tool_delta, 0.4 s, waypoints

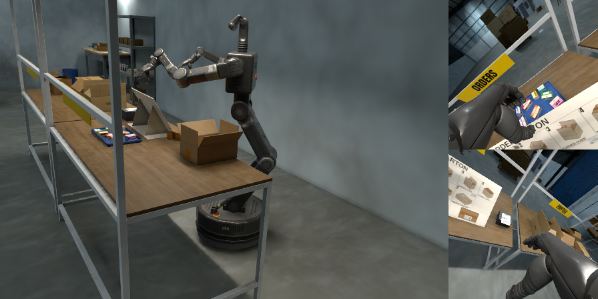R -297 379 2892, -8 100 -1, -98 -9 -17, 96, tips 15 -12 123, 22 104 125, 4 106 125, -13 107 122, -28 103 103. L -531 382 2400, -11 99 -8, 83 14 54, 50, tips 15 -14 124, 21 -79 126, 4 -79 125, -13 -80 122, -28 -82 109. Base. Camera 1491, 2 32 95, 100 -5 0

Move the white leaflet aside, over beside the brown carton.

R503500499500500500499t500499500i500502499m500500500r500500500l500501499 L498499500500500500501t500500500i500501500m500500500r500500500l500500500 B502497494
